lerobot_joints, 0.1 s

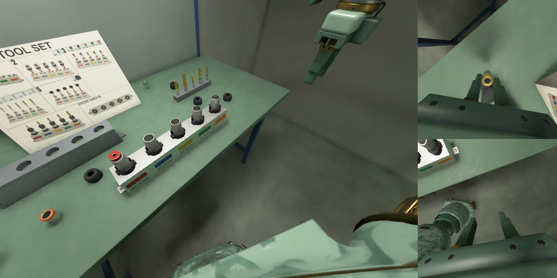R joints 158 70 -120 107 163 -134 64, 433 -388 251, 0 0 -100, 36 -93 0, 49. L joints 123 76 -110 77 -121 109 -148, 495 570 90, 1 1 -100, 92 -39 0, 25. Torso joints 215. Base. Camera 194 -24 421, 59 -20 -78, -32 -95 0
{"right_j1.pos": 158.4, "right_j2.pos": 69.7, "right_j3.pos": -120.2, "right_j4.pos": 106.8, "right_j5.pos": 163.0, "right_j6.pos": -134.2, "right_j7.pos": 64.3, "right_grip.pos": 45, "left_j1.pos": 123.2, "left_j2.pos": 76.2, "left_j3.pos": -109.8, "left_j4.pos": 76.7, "left_j5.pos": -120.6, "left_j6.pos": 108.8, "left_j7.pos": -148.1, "left_grip.pos": 23, "t1.pos": 214.7, "forward.pos": 0.0, "left.pos": 0.0, "turn_left.pos": 0.0}

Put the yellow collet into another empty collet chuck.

{"right_j1.pos": 158.3, "right_j2.pos": 69.7, "right_j3.pos": -120.2, "right_j4.pos": 106.8, "right_j5.pos": 163.0, "right_j6.pos": -134.2, "right_j7.pos": 64.2, "right_grip.pos": 45, "left_j1.pos": 127.6, "left_j2.pos": 75.1, "left_j3.pos": -108.9, "left_j4.pos": 83.1, "left_j5.pos": -123.7, "left_j6.pos": 116.1, "left_j7.pos": -148.5, "left_grip.pos": 0, "t1.pos": 214.7, "forward.pos": 0.0, "left.pos": 0.0, "turn_left.pos": 0.0}
